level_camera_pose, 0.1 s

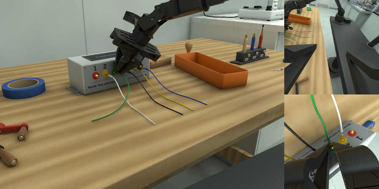R -68 204 698, -60 78 20, -74 -44 -51, 7. L -151 -12 276, 83 50 26, 28 3 -96, 66. Camera 264, 0 37 93, 100 1 0
R483551424440578520426456449007 L462497319583550526528503404066

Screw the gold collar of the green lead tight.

R483551424440577520426456449022
